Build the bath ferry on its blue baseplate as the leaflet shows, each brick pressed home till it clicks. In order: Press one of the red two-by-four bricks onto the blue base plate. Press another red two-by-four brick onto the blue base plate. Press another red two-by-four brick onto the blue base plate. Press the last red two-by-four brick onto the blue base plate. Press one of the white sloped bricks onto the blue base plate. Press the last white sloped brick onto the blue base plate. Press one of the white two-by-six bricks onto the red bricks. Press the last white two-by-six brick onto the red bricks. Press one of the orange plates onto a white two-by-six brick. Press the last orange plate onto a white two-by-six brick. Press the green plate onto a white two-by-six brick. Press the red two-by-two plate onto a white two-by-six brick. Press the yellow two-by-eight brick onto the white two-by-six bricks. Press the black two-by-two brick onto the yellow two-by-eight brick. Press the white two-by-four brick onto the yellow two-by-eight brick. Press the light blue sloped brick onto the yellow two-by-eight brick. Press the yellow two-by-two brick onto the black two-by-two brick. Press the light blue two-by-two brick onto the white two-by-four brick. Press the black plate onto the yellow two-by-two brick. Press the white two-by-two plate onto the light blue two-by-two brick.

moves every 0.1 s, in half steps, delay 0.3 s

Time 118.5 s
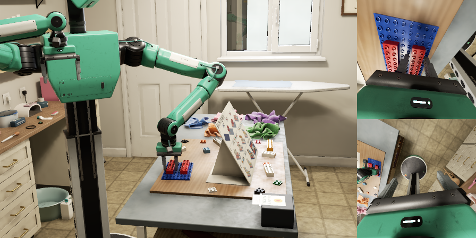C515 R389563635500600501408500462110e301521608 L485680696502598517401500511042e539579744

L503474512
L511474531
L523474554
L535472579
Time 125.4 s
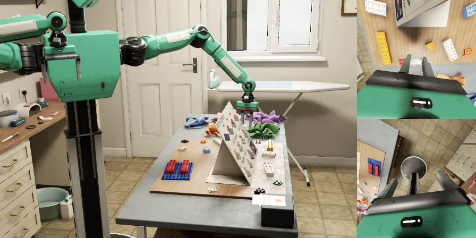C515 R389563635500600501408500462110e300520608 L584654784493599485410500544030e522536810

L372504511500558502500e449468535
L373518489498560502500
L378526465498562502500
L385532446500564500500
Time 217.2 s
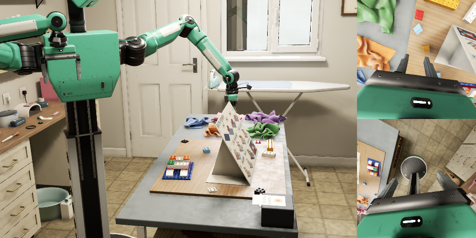C515 R389563635500600501408500462110e301520608 L571646794509600498487500401042e507525823

L581554483503500506500
L545556488
L516544497502502500500
L500522502
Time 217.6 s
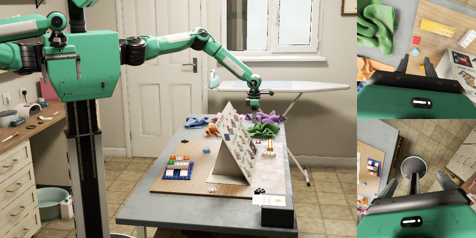C515 R389563635500600501408500462110e300520608 L599655791501600499487499401042e524542809

L496506502
L496500502500500500500
hold
hold
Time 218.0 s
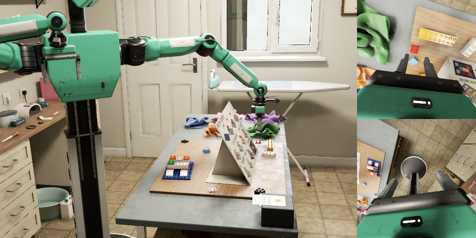C515 R389563635500600501408500462110e300520608 L603662790500600500486500401042e532548797

hold
hold
hold
hold
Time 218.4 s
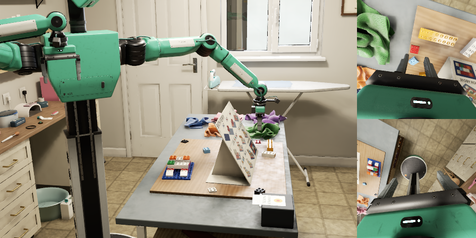C515 R389563635500600501408500462110e300520608 L603663790500600500486500401042e532548796

hold
L496496500
hold
hold
hold
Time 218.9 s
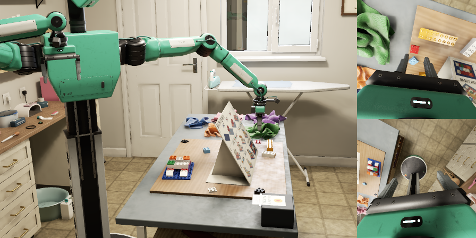C515 R389563635500600501408500462110e300520608 L603663790500600500486500401042e532548796

L493496495
L493496487
L492510475
L491528471
L493546491500504500500
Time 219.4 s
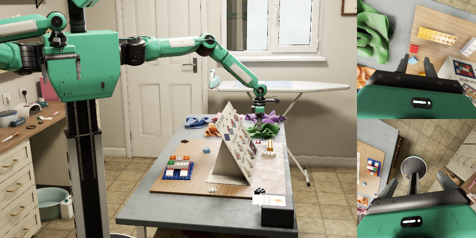C515 R389563635500600501408500462110e300520608 L603662789500600500485500401042e532548797

L496552520500506500500
L499542536
L497530536
L496520524
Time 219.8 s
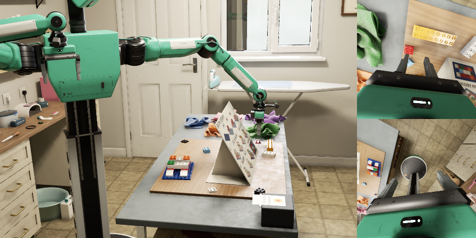C515 R389563635500600501408500462110e300520608 L602670786500600500484500401042e534550792

Re506500499 L497518508e506522481
L496526502
L494538503
L494530501
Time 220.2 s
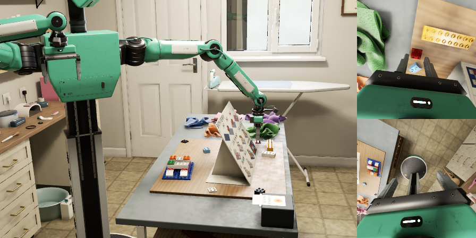C515 R389563635500600501408500462110e300520608 L602677792500600500483500401042e537555784

L498512500
hold
hold
hold
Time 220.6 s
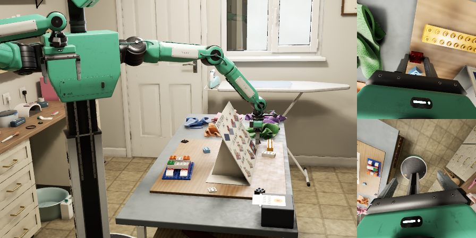C515 R389563635500600501408500462110e300520608 L602683792500600500483500402042e538561780

hold
L498500502500500500479
hold
hold
hold
